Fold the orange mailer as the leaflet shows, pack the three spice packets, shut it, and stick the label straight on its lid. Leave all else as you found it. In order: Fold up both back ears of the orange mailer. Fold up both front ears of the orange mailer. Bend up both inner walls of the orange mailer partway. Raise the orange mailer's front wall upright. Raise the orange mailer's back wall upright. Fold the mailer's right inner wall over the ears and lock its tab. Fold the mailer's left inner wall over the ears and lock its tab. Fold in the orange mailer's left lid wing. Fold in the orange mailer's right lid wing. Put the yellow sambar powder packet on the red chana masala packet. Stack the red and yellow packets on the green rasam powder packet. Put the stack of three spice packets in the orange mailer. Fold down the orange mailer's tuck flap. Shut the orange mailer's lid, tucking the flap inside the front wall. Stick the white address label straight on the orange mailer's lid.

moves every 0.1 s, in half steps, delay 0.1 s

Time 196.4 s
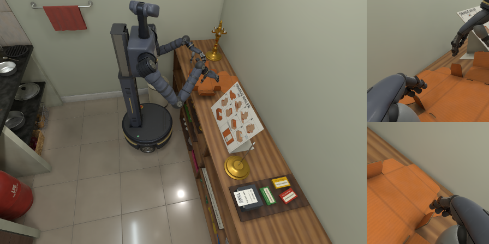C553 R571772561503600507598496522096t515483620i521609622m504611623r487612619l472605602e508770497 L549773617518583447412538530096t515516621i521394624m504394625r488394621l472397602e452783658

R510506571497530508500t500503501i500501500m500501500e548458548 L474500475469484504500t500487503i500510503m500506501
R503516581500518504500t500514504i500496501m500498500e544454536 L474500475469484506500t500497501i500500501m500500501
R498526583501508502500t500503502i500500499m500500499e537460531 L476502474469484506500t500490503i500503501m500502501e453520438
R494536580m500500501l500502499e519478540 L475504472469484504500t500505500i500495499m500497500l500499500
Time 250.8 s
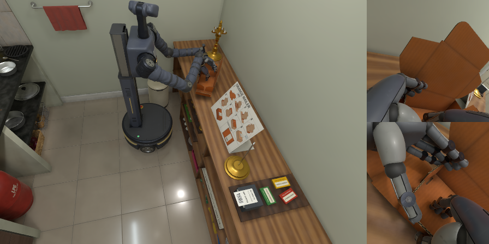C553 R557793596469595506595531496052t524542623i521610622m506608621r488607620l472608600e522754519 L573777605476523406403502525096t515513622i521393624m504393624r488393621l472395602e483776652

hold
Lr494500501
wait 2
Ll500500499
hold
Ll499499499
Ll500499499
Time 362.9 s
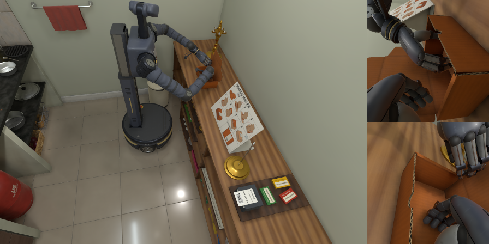C553 R570797585500600500521500598040t516521624i522575625m504576625r487577622l473580609e521756498 L573779621575565513472514595040t515481624i521426626m504426625r487425622l473423610e473742691

hold
hold
L461490492499502498500t500502500i500498500m500498500r500498500l500498500
L426478485496502497500t500510500i500489500m500490500r500489500l500490500
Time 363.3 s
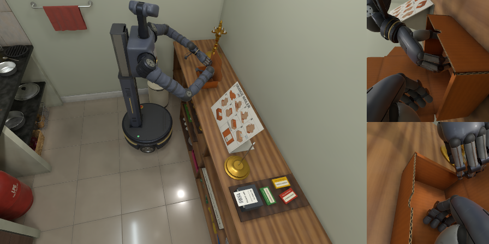C553 R570797585500600500521500598040t516521624i522575625m504576625r487577622l473580609e521756498 L570778620575565512472515595041t515481624i521426626m504425625r487425622l473423610e471742692

L439480494491490504500t500515500i500485500m500485500r500486500l500486499
L477488507486478511500r500488500
L500494513483474515500t500507500
L505496515481474516500
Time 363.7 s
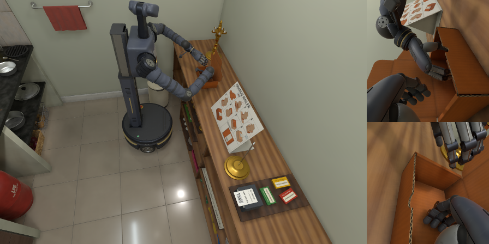C553 R570797585500600500521500598040t516521624i521575625m504577625r487577622l473580609e521756498 L562774621570570515460521589069t515495624i521411626m504411625r487411622l473409609e465742694

L503494516481472516500
L503496516481472516500
L505496515481472516500
L506496517481472516500
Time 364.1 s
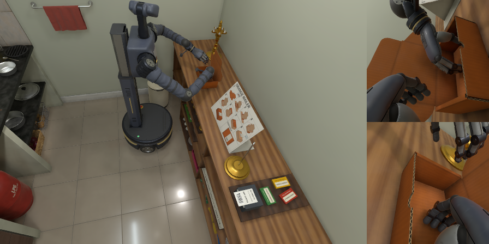C553 R570797585500600500521500598040t516521624i521575625m504577625r487577622l473580609e521756498 L561773624558580517440527575070t515496624i521411626m504410625r487411622l473409608e465745692

L506494517481474516500
L506494517481474516500
L506494517483472515500
L504494518483472515500
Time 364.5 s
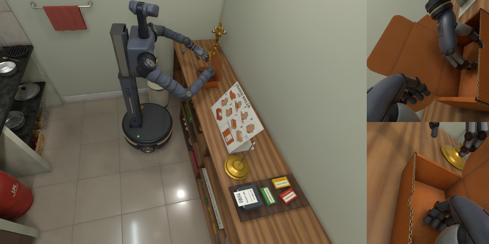C553 R570797585500600500521500598040t516521624i521575625m504577625r487577622l473580609e521756498 L561772628545588515423529557070t515496624i521411626m504410625r487411622l473409608e466747691

L504496518481474516500
L504496518481474516500
L506496517481472516500
L506494517481472516500
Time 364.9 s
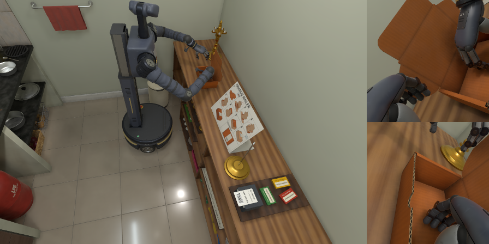C553 R570797585500600500521500598040t516521624i521575625m504577625r487577622l473580609e521756498 L561771632531594510410526536070t515496624i521411626m504410625r487411622l473409608e467748690

L505496520484472517500
L505496520484474517500
L504496518481474516500
L505496520481472516500
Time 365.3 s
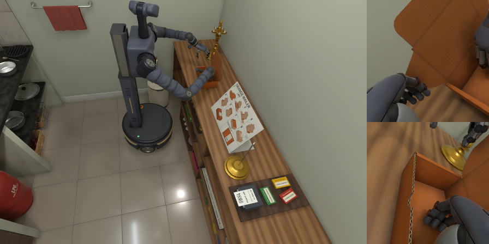C553 R570797585500600500521500598040t516521624i521575625m504577625r487577622l473580609e521756498 L561770635519598501403518514070t515496624i521411626m504410625r487411622l473409608e470748689

L505496520481472516500
L505496520481474516500
L504496518483474515500
L512496516483474515500
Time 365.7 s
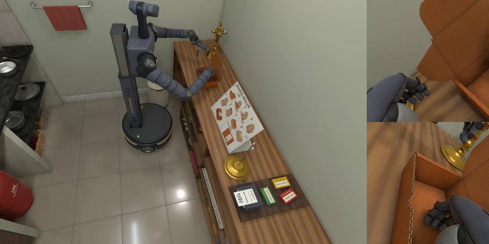C553 R570797585500600500521500598040t516521624i521575625m504577625r487577622l473580609e521756498 L561768639507599488401506489070t515496624i521411626m504410625r487411622l473409608e472749688

L540498510486480513500
L565500497491486509500
L559502471
L533500453
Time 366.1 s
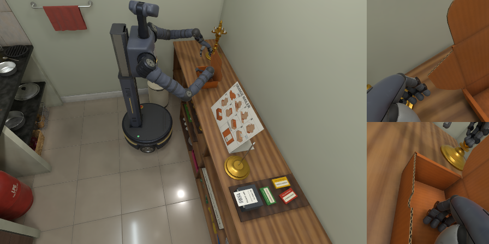C553 R570797585500600500521500598040t516521624i521575625m504577625r487577622l473580609e521756498 L571768638503598483402499480070t515496624i521411626m504410625r487410622l473409608e482751682

L494502461
L465506477501502497500
L450512484497504495500
L449516482497506493500
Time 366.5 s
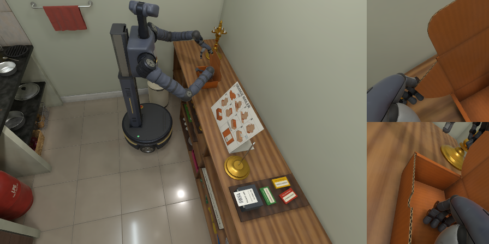C553 R570797585500600500521500598040t516521624i521575625m504577625r487577622l473580609e521756498 L565768631505598483402502481071t515496624i521408625m504410625r487410622l473409608e480753681

L454516473497508493500i500503500
L465516464497510490500
L477516458504510480500i500506500
L488516452512510470500
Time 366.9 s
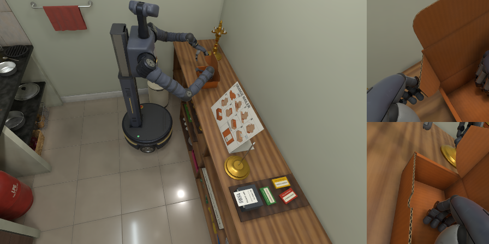C553 R570797585500600500521500598040t516521624i521575625m504577625r487577622l473580609e521756498 L557772623517597483402515488071t515496624i520409625m504410625r487410622l473409608e472756683

L505510451518512463500i501506500
L519506453518512460500i501505501
L535504457518510460500
L544502463517508465500i502501501
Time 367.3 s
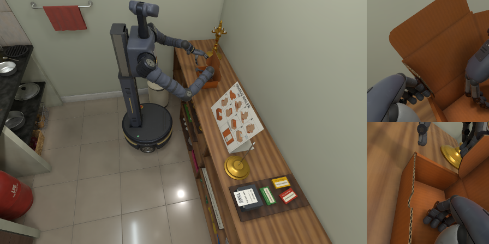C553 R570797585500600500521500598040t516521624i521575625m504577625r487577622l473580609e521756498 L562772614543590493410543499068t515496624i520415626m504410625r487410622l473409608e470764678

L550500474514508473500
L550500485509506482500i502498500
L546502494505502491500i501496500
L539502497
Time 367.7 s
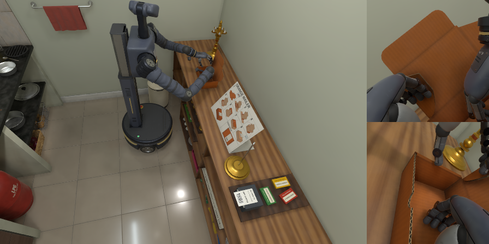C553 R570797585500600500521500598040t516521624i521575625m504577625r487577622l473580609e521756498 L571772611553585497415553505068t515496624i522415626m503411625r487410622l473409608e474767672

L530502499i500495499m501499500
L524502499
L515504499i499497499
Li499499500
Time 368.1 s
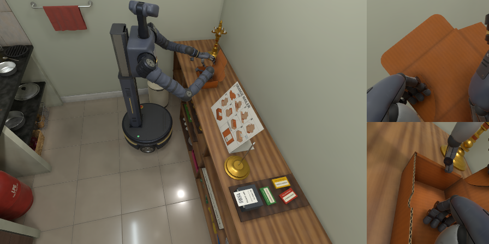C553 R570797585500600500521500598040t516521624i521575625m504577625r487577622l473580609e521756498 L576772611553585497415553505070t515496624i522410625m504412625r487411622l473409608e477767671

Li499500500
Lm500497500
Li500501500
hold
hold
Lm500496500
hold
hold
hold
L505502502m500496501
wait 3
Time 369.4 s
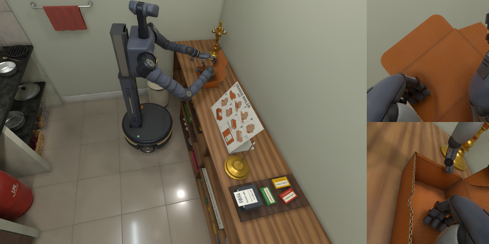C553 R570797585500600500521500598040t516521624i521575625m504577625r487577622l473580609e521756498 L576772611553585497415553505070t515496624i521411625m504411626r487411622l473409608e477767671

Lm500496500
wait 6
L500502500m500495500
L477502502499500503500e485492516
L454502506498500505500
L447500514494498514500
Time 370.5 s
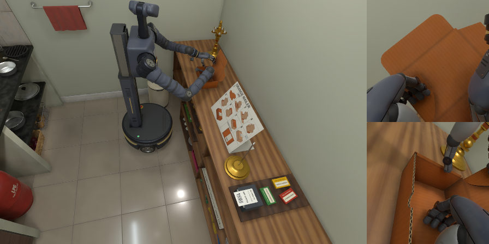C553 R570797585500600500521500598040t516521624i521575625m504577625r487577622l473580609e521755498 L570772612552586497414552504072t515496624i521411625m504407626r487411622l473409608e473766674

L454496524487496524500m499500499
L468494531484494532500i500499500m500503499
L478492533485492534500m500504500
L490490534485492534500
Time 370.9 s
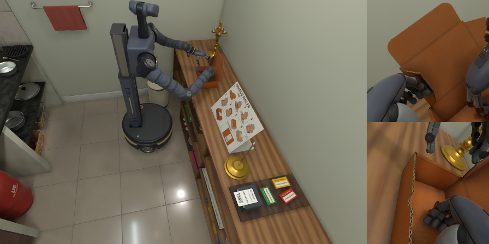C553 R570797585500600500521500598040t516521624i521575625m504577625r487577622l473580609e521755498 L561771617534594489406533496071t515496624i521411625m504409625r487410622l473409608e472761680

L499490534486492531500
L506492535490494525500
L508496534493496519500
L508498521496498511500
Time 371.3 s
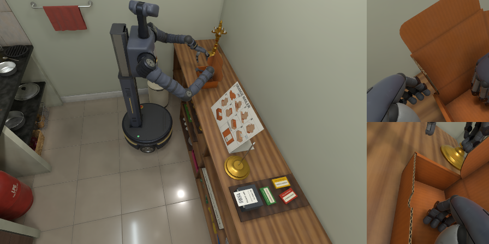C553 R570797585500600500521500598040t516521624i521575625m504577625r487577622l473580609e521755498 L560769624518597483402516490070t515496624i521411625m504410625r487410622l473409608e474755683

L506500508
hold
hold
R500480496500502500500t499496501i500503501m500501501r500501500l500501500 L488502494506512504500
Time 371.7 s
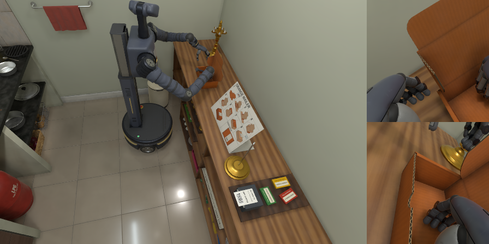C553 R570797585500600500521500598040t516521624i521575625m504577625r487577622l473580609e521755498 L561768626515597482401513489070t515496624i521411625m504410625r487410622l473409608e474755683

R500434496500504500500t499491501i500507501m500506501r500506500l500502501 L477502489510524506500
R499396498502506499500t499487500i500511500m500510500r500511500l500509500 L472498487512528506500
R496394491500508500500t500487500i500511500m500511500r500511500l500510499 L467496487512528506500
R494418469500518500500 L467498487513530505500
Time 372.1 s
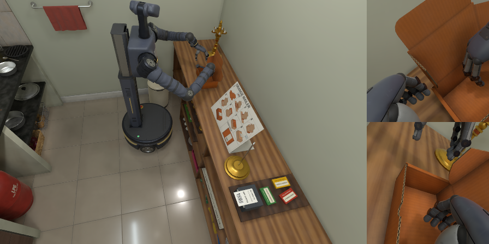C553 R569779584500600500526500597062t515508625i521586626m504586625r487587622l473588609e524749495 L555768623508599488401509509070t515496624i521411625m504410625r487410622l473409608e474751686

R495444449500530500500 L469500486512530506500
R495466434500534500500l500501500e489490436 L471500485512528506500
R494476432501536502500 L471500485512528506500
R499484438501536502500 L477500480510530506500
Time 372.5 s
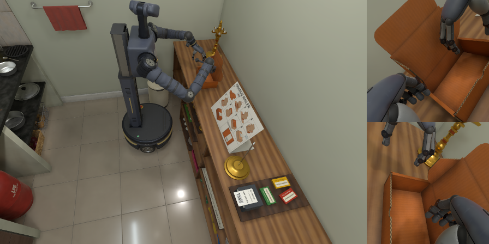C553 R568771573500600500545500589070t515504625i521589626m504589626r487590622l473591608e522747483 L549768621503600495404504528070t515496624i521411625m504410625r487410622l473409608e474748687

R509490449504536503500 L488502475509530505500
R517496456504536505500l500501500 L506506466505532502500
R521498461505536506500 L519506457501532502500
R523498465507534505500 L528506453500530500500
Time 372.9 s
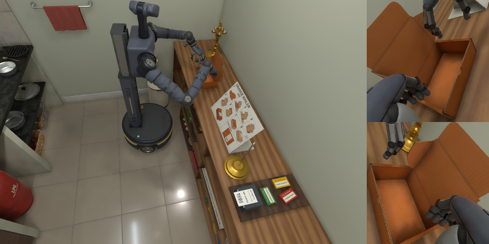C553 R570768563498600503568499574070t515504625i521589626m504589626r487590622l473592608e519748476 L548769615500600501413500550070t515496624i521411625m504410625r487410622l473409608e480749684

R523498465506534504500 L528508453500530500500
R521500465506536504500 L528508453500532500500
R521498465506536504500 L531508454500532500500
R523498465506536504500 L537516453500530500500
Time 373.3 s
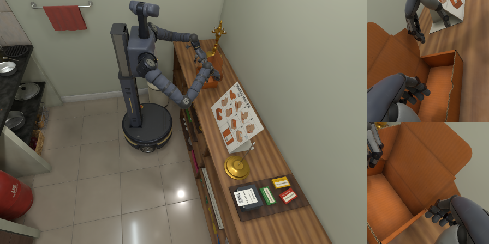C553 R575768555497599509585498553070t515504625i521589626m504589626r487590622l473592608e517749473 L554771605500600501428499569070t515496624i521411625m504410625r487410622l473409608e490752676

R523498465507534505500 L545526456499526498500
R526500466507534505500 L549544468497516499500
R531500472504534505500 L544564481
R547500500504524503500 L527576491
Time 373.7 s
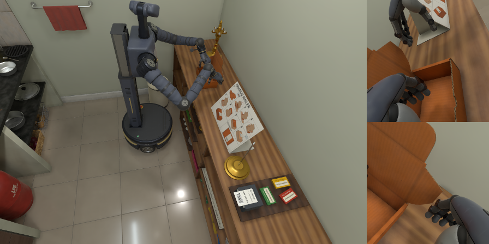C553 R580768548496599516596499529070t515504625i521589626m504589626r487590622l473592608e516750472 L564778597499600500439499580070t515496624i521411625m504410625r487410622l473409608e496755668

R559498530503514501500 L510578497
R539500550 L503566501
R506500550 L501552502
R471502527 L498538501
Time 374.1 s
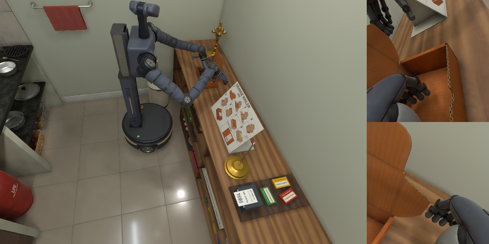C553 R589768556496598517598500520070t515504625i521589626m504589626r487590622l473592608e521749482 L566794596499600500439500579070t515496624i521411625m504410625r487410622l473409608e493760666

R450502502501498497500 L496530500502500499500
R441508493503496496500 L496520502
R441514497505494496500e470518461 L495522504
R448516507505490493500e471518467
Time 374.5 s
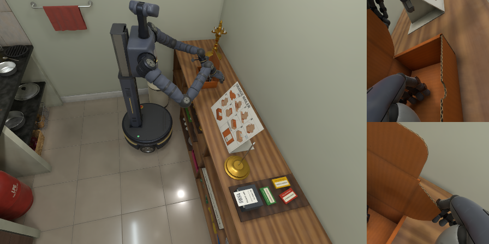C553 R579769555499598519598497521072t515504625i521592625m504589626r487590622l473592608e516753476 L566797596501600500439501579070t514496624i521411625m504412625r487410622l473409608e492761666

R453516518506490490500i500496500
R461516530505490482500i499494500 Lm500498501
R470514539501490471500 Lt501499500
R485510547501490460500i500494500 Lt501499501
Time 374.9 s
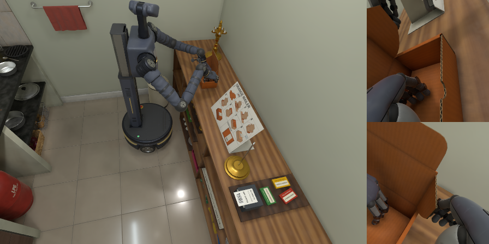C553 R570771560509597522595485528071t515504625i520591625m504589626r487590622l473592608e510758473 L566797596501600500439501579070t514496624i521411625m504411625r487410622l473409608e492761666

R498506552500488453500i501495500
R514502553498488454500 Lt502499501i499500501
R527500551497490461500
R537500544498494472500i502501501 Lm499497502
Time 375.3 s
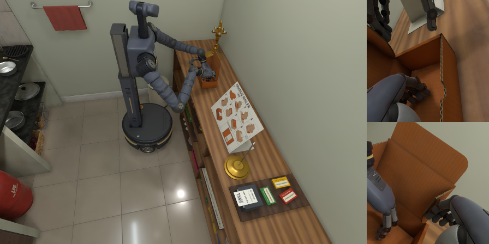C553 R571772570538590523583456535068t515504625i520585625m504589626r487590622l473592608e507764478 L566797596501600500439500580070t514496625i521410626m504411625r487410622l473409608e492761666

R539502535499496480500i502503501
R538500524i502504501e516494519 Lt501497500m500500501
R535500517i501504500 Lt501491500i500503500m500502500
R528502513 Lt501485500i500507500m500504500
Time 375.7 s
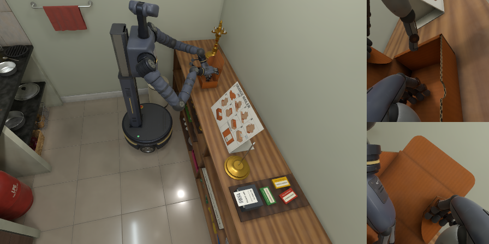C553 R579772577547585524576447537069t515504625i522587626m504588626r487590622l473592608e510764483 L566797596501600500440501580070t514495625i521410626m504411625r487410622l473409608e492761666

R522504509i500503499 Lt501484500
R515504504i499501500m501502500 Lt501486500
R510502502i499500500 Lt501492500i500504500m500501500
Rm501503500 Lt501497500i500502500m500499500
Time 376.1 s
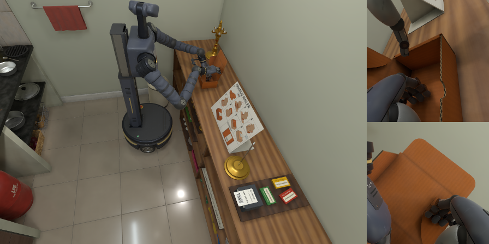C553 R582772578547585524576447537070t515504625i522590626m504588625r487589622l473592608e511764485 L566797596501600500439500580060t514489625i521413626m504414625r487410622l473409608e492761666

Lt501501500i500501500
Rm500504500r500502499 Lt501503500i500499500m500498500
Lt501504500
Lm500498500
Lt501504500i500498500m500498500
Rm499505500 Lt501505500
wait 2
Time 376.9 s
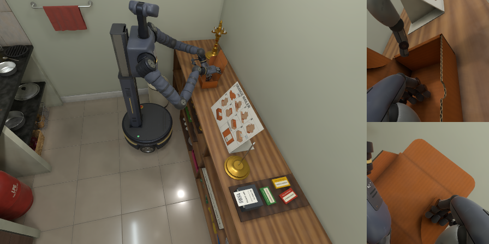C553 R582772578547585524576447537070t515504625i521589626m504589625r487591621l473592608e511764485 L566797596501600500439500580062t515490624i521414626m504412625r487410622l473409608e492761666

Rr500500501
hold
hold
Rm500504500
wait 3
Rr500499500
hold
Li500497500
hold
R499502498m501504500r500501500
R477502489
R455502475500502504500
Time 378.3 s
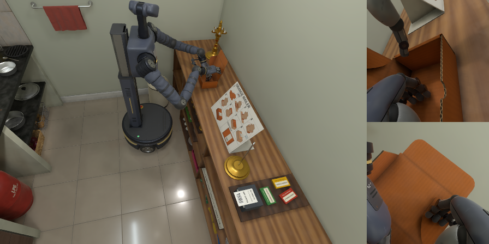C553 R581771578547585524576447537071t515504625i521589626m504590625r488590622l473592608e510764483 L566797596501600500439500580062t515490624i521414626m504412625r487410622l473409608e492761666

R454500464500504518500m500502500
R467498458500506529500m499498500
R482494458501506535500m499497500
R492492460500506538500m500497500
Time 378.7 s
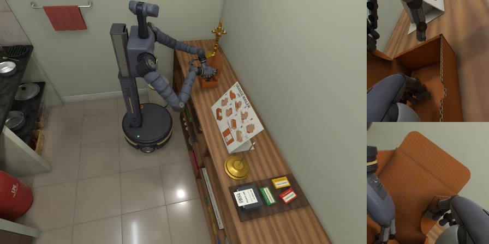C553 R572771570536590523584458534072t515504625i521589626m504592625r487590622l473592608e508763477 L566797596501600500439500580062t515490624i521414626m504412625r487410622l473409608e492761666

R503490465501508535500m500498500e522468485
R511492468500508533500
R518492469500506529500
R522494472499504521500
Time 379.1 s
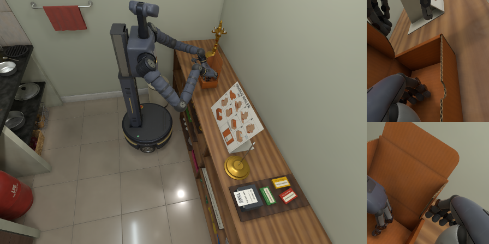C553 R571769562514596523594480529071t515504625i521589626m504590625r487590622l473592608e512757474 L566797596501600500439500580062t515490624i521414626m504412625r487410622l473409608e492761666

R516498483499502512500
hold
hold
R503502501
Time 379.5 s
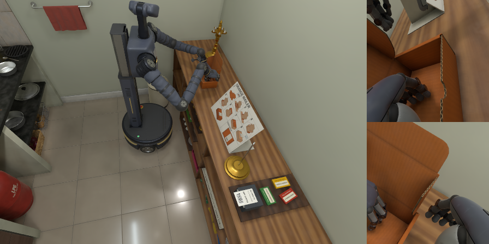C553 R573768559507597523595487528070t515504625i521589626m504590625r487590622l473592608e513755474 L566797596501600500439500580062t515490624i521414626m504412625r487410622l473409608e492761666

hold
hold
R504504500
R506504499
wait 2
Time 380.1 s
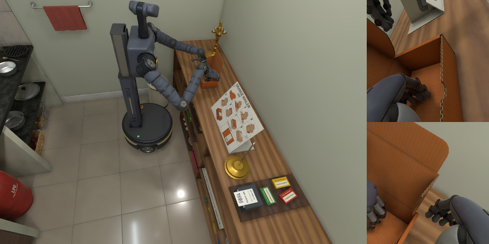C553 R574768559507597523595487528070t515504625i521589626m504590625r487590622l473592608e513755474 L566797596501600500439500580062t515490624i521414626m504412625r487410622l473409608e492761666

hold
R490492483497494499500 L495482504501500502500
R475484461493488499500 L495440504501502502500
R469478450492484497500 L496404500t500503500m500499500
R467474449494484496500 L485400501
